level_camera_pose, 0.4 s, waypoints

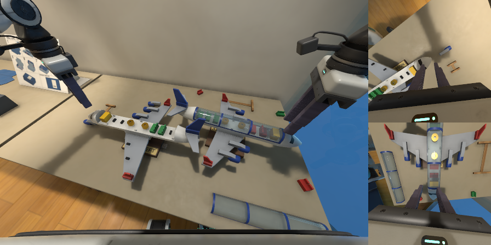R 312 273 235, 0 100 0, 49 0 87, 45. L -375 296 363, -2 100 -1, -77 0 64, 31. Base. Head 0 49. Camera 474, 0 75 66, 100 0 0
R578568309500600500549500587045 L406574341498600499423500564031 B500500500 E500500

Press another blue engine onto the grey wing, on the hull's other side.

L401575343499600499400499507031
